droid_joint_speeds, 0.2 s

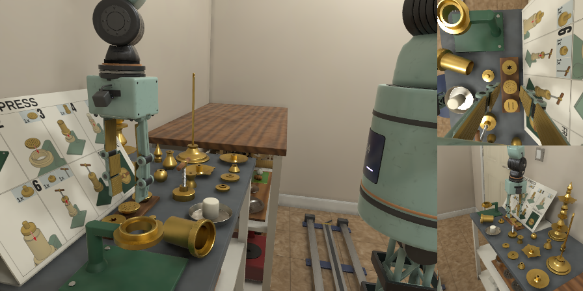R joints -20 51 114 0 14 -60, 685 232 72, 0 0 -100, 98 -17 0, 58. Torso joints 217. Camera 361 801 344, 20 -94 -26, -98 -22 3

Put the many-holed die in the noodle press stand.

[0.00, 0.07, -0.02, 0.00, -0.05, 0.00, 0.67, 0.000]
